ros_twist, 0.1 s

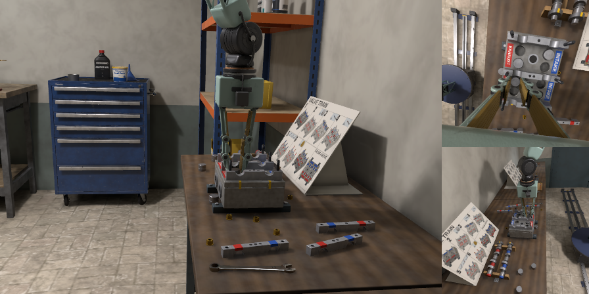R 356 -727 122, 0 0 -100, 1 -100 0, 26. Base. Camera -716 -543 427, 96 -13 -23, -12 -99 3

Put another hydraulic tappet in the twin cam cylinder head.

twist: {linear: {x: 0.000, y: 0.000, z: -0.006}, angular: {x: 0.00, y: 0.00, z: 0.00}}
gripper: {position: 0.037}
cmd_vel: {linear: {x: 0.000, y: 0.000}, angular: {z: 0.00}}
